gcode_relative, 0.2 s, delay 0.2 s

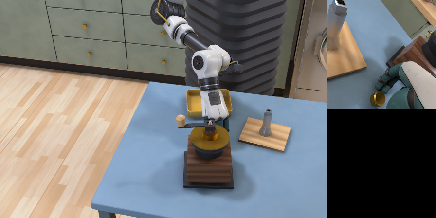R 399 -414 16, 0 0 -100, 94 -34 0, 31, tips 15 23 124, 24 69 125, 6 69 125, -10 42 57, -22 41 51. Base. Camera 1186 -1091 902, -68 41 -61, 54 84 -3

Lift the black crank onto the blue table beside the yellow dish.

G91 G1 X0.2 Y0.0 Z11.4 A0.0 B0.0 C0.0 S40.4
M100 (thumb) 0.0 -2.9 0.0
M100 (index) 0.0 2.5 0.0
M100 (middle) 0.0 3.7 0.0
M100 (ring) 0.1 0.8 4.1
M100 (little) -0.2 0.2 0.9
